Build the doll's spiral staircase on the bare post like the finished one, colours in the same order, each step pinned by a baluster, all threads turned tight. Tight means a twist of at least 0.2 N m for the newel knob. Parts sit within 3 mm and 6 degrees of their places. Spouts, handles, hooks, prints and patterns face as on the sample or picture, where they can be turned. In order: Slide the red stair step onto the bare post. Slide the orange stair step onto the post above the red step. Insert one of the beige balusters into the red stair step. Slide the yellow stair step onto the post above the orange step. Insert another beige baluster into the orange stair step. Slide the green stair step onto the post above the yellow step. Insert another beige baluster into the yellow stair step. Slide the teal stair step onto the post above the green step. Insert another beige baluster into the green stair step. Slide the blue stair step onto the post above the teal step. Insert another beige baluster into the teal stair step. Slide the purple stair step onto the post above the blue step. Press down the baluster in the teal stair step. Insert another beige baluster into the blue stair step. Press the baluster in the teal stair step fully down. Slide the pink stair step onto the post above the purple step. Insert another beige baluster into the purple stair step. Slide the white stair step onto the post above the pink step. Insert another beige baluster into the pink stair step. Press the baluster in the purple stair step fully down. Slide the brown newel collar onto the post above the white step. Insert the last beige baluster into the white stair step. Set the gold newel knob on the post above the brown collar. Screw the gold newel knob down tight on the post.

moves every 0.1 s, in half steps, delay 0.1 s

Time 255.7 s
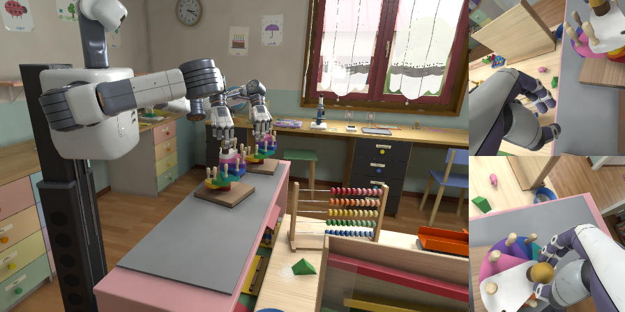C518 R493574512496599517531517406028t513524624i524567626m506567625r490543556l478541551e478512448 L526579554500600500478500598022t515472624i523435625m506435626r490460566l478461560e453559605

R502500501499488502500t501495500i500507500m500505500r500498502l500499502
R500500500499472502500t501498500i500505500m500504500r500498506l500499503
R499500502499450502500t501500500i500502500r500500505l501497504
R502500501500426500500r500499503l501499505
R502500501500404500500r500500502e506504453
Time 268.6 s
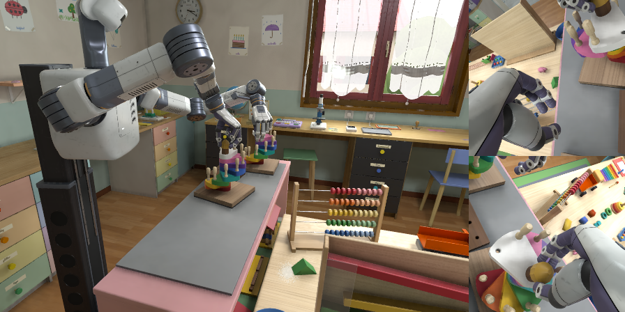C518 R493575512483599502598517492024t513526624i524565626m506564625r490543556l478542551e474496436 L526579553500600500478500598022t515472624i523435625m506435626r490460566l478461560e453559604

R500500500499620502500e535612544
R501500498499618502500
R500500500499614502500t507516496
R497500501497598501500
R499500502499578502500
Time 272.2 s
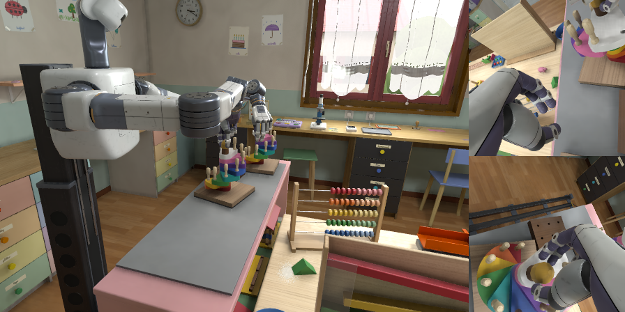C518 R493575513509598485449518584034t515522625i524572626m506571625r490540566l479539560e481531424 L526579554500600500478500598022t515472624i523435625m506435626r490460566l478461560e453559604

R496500499500382500500e504504572
R497500497500380500500e503488575
R499500496500382500500e498460571 Le500500500
R501500496498388499500e493456566
R501500496498404499500e492458557
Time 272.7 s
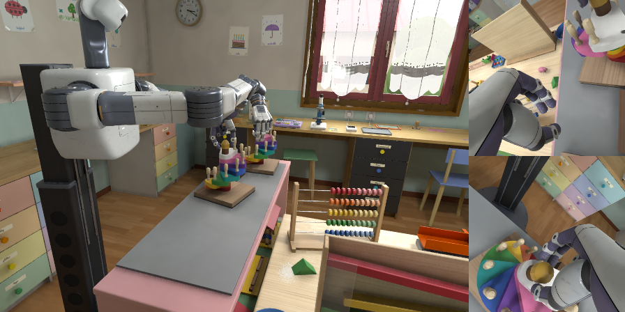C518 R493575513518598500402518500034t515522625i524572626m506571625r490540566l479539560e481526442 L526579554500600500478500598022t515472624i523435625m506435626r490460566l478461560e453559604

R501498498500424500500
R501500498500448500500e495480526
R501502498500470500500
R501500498500486500500
hold
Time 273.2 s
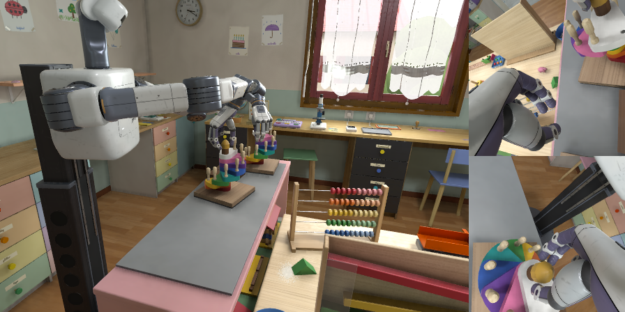C518 R493575512516598507411517459034t515522625i524572626m506571625r490540566l479539560e480522448 L526579554500600500478500598022t515472624i523435625m506435626r490460566l478461560e453559604

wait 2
Rt500506499i499493499m500495500
hold
R500500500500502500500t500505500i500493500m500495500
Rt500499500i500500501m500495500
R500500500500506500500t500504499i500498499m500498499
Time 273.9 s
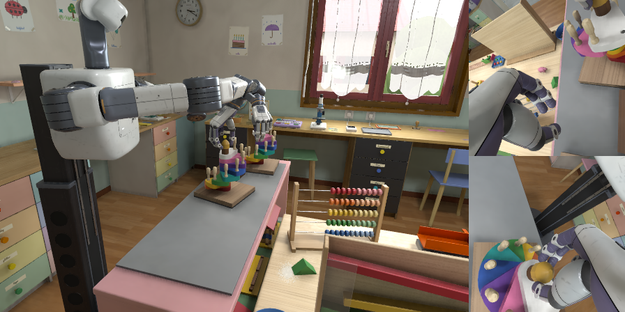C518 R492575512516598507410517459027t515525625i524567626m507567625r490540566l479539560e480522448 L526579554500600500478500598022t515472624i523435625m506435626r490460566l478461560e453559604

R502500501500512500500t501516495i499492497m499494497r500501498l500500498
R501500503500530500500t503526492i498488496m499490495r500500497
R499500502500550500500t502520495i498491498m499491497l501500497
R499500502501574498500t503519495i498490497m500491497r500500497e507502464
R499500504501594498500r500500497l501501497
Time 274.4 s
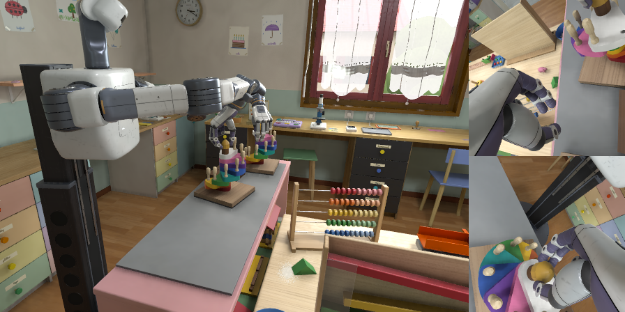C518 R493575513517599503403517484024t514527624i524566625m506565625r490540563l479539557e480523443 L526579554500600500478500598022t515472624i523435625m506435626r490460566l478461560e453559604

R501500504500610500500r500500497e504494436
R502500505502618501500r500500497l500500498
R502500505501620498500r500500497l500500498e497480425
R503500503501620498500l500500498
R503500503502618501500r500501498l500501498e488456438
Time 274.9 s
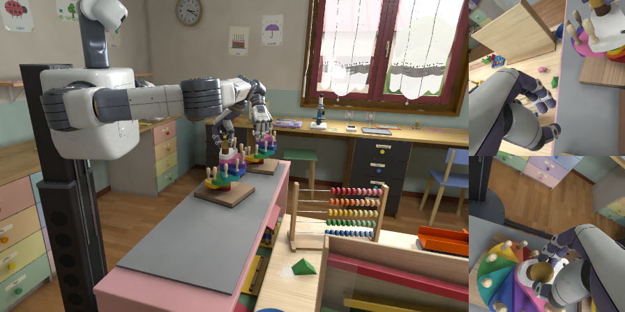C518 R493575513513598486433519572024t515527624i524566625m506565625r491540559l479540553e480519426 L526579553500600500478500598022t515472624i523435625m506435626r490460566l478461560e453559604

R503500503502616501500
R503500503502610501500e478418477
R503500503503602499500r499501499l500501499e473404499
R504500501501596498500t504523493i499489497m499491497
R504500501500596500500t504520494i499491498m500492497e466406535
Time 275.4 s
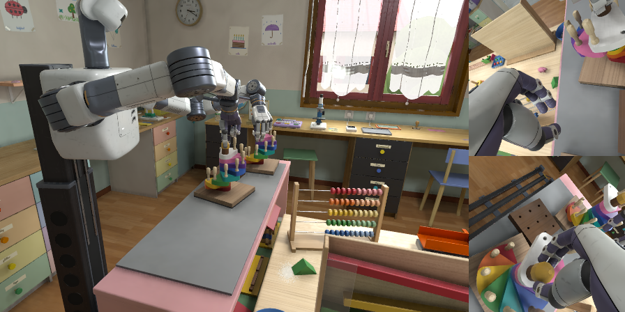C518 R493575513497598483521517596024t514526624i524565625m506565625r490541557l479541552e475499420 L526579553500600500478500598022t515472624i523435625m506435626r490460566l478461560e453559604

R504500501500598500500t505523493i498490497m500490496r500501499
R504500501500602500500t506525492i498488497m500489496
R504500499500604500500t506528490i497487496m499488495r500501499
R504500499500610500500t507528490i498487496r500501499e489480555
R503500499500616500500e509516546
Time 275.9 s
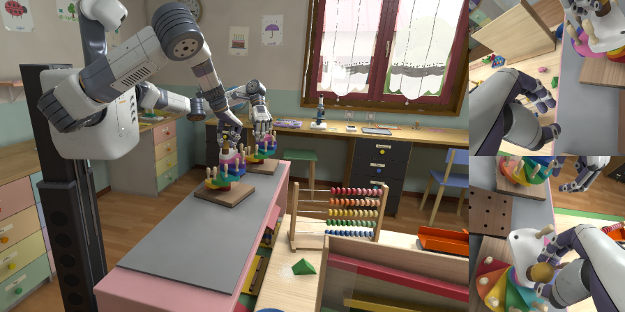C518 R493575512485598492587517546023t511527624i524565625m506565625r490542556l478542551e467483434 L526579554500600500478500598022t515472624i523435625m506435626r490460566l478461560e453559604

R503500499500616500500t510528490e530552536
R503500499500614500500e542580530
R503500499500600500500e542588526
R501500498497580501500t512528490e532578522
R501500498497554501500e521560518
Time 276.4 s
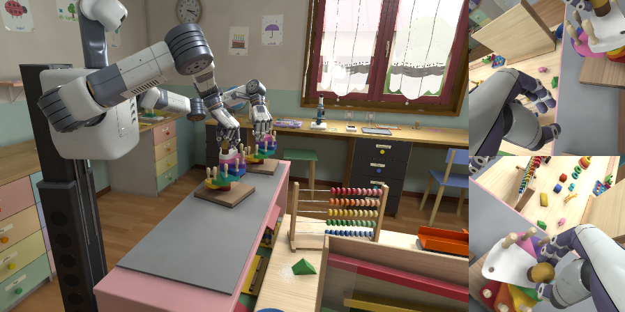C518 R493575513485599508589517458022t510527624i525563625m506565624r490543556l478542551e475500440 L526579554500600500478500598022t515472624i523435625m506435626r490460566l478461560e453559604

R500500500499532502500t513529489
R502500501499516502500e507522505
Rt514528489
R503500499
hold
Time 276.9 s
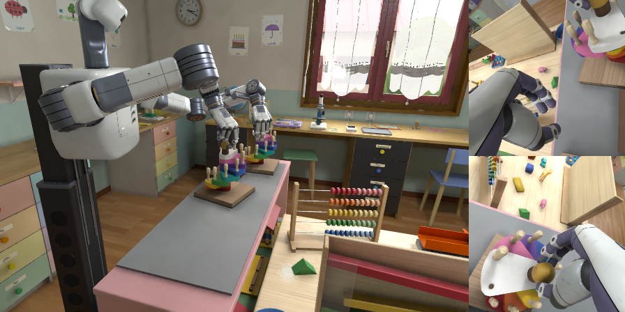C518 R493575513487599510579516441022t510527624i525563625m506565625r490543556l478542551e477505442 L526579554500600500478500598022t515472624i523435625m506435626r490460566l478461560e453559604

Rt515528489
Rt510521494i497491497m500491497
Rt503506499i499497499m500497499e503512497
Rt498499500i500501500m500501500 L501500498
R502500501501500503500t499497500i501503500m500504500e506520494 L498500489499500502500
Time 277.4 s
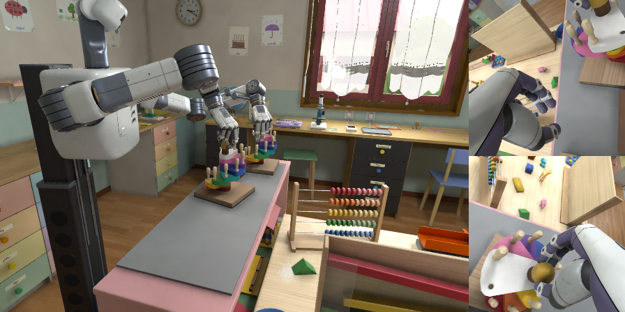C518 R493575512487599510579516441024t512526624i524564625m506565625r490543556l478542551e477506441 L526579554500600500478500598022t515472624i523435625m506435626r490460566l478461560e453559604

R500500500t500495499i500506500m500506500r500500501e508524494 L492506474499500504500
Rt502496499i500507500m500507500r500499502l501498503e508526494 L486530455499500510500
R498500499499498502500t503498500i499505500m500503500r500498506l500498505 L482558438496500518500
R500500500500496500500t503500501r500499504l500499504e505520493 L479586422492500527500
R500500500500492500500t502501501m500499501l500499502e505520493 L477604417493500531500
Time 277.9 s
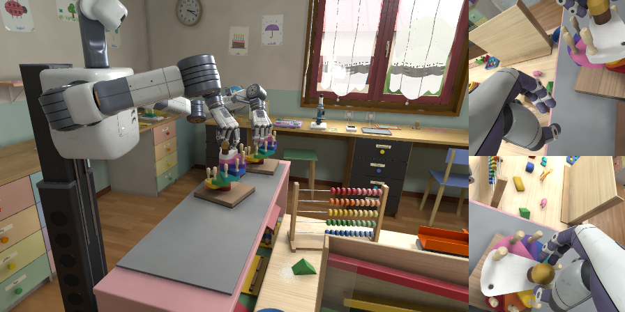C518 R493575512486598510580517442036t513521624i524571625m506572625r490541560l478540555e479511440 L523587543491600498478500598022t515472624i523435625m506435626r490460566l478461560e455564599

R500502500500478500500r500498503l500500502 L477608417493500531500
R502500501500462500500r500498504 L480600427494500528500
R501500503500442500500 L482586443494500521500
R501500503500426500500l501500502 L488560462496500511500
R499500502500418500500r500501501 L492536480
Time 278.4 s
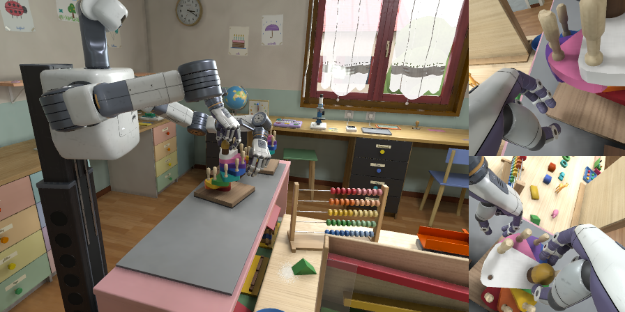C518 R494575513484599505594517471035t514522624i524571625m506572626r490539564l478540557e480513433 L517611525468594492478501598022t515472624i523435625m506435626r490460566l478461560e458575587

R499500504500422500500r500501501e499502455 L497518490
R499500504500436500500r500501501l500500501 L501514498500498500500
R499500502500452500500 L500516500
R500500500500472500500 L499516502
R502500501500488500500 L500512500
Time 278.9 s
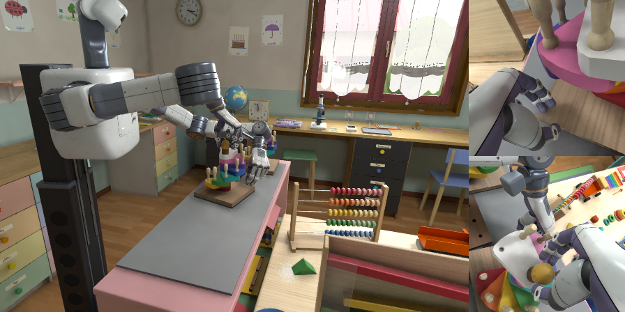C518 R493575513483599495595517526035t514522624i524571625m506572626r490540566l479539559e479514425 L516617523467594491478501597022t515472624i523435625m506435626r490460566l478461560e457577586

R500500500500496500500
L501508503
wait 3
Lm499498501
R504502501
R503502503 L501506503502500501500
